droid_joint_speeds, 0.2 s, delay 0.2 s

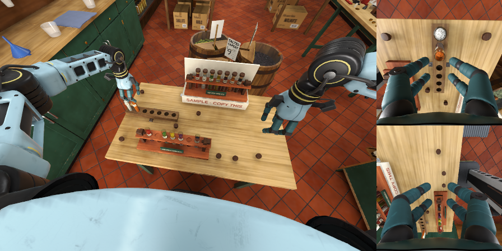R joints 119 63 -113 126 -78 85 61, 384 -221 312, 0 0 -100, -100 2 0, 30, tips 19 -23 131, 19 23 131, -19 23 131, -19 -23 131. L joints 83 50 -100 65 -87 74 16, 558 375 159, 0 -1 -100, 100 1 0, 36, tips 19 26 131, 19 -26 131, -19 -26 131, -19 26 131. Torso joints 803. Base. Head 9 59. Camera 121 11 686, 50 8 -86, 16 -99 0

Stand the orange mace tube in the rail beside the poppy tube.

[0.00, 0.00, 0.00, 0.00, 0.00, 0.00, 0.00, 0.74, 0.000, 0.000, 0.000, 0.000, 0.000, 0.000, 0.000, 0.000, 0.000, 0.000, 0.000, 0.000, -0.14, -0.07, -0.01, -0.11, -0.02, -0.16, -0.05, 0.68, 0.000, 0.000, 0.000, 0.000, 0.000, 0.000, 0.000, 0.000, 0.000, 0.000, 0.000, 0.000, 0.000, 0.000, 0.000, 0.00, 0.00, 0.00]
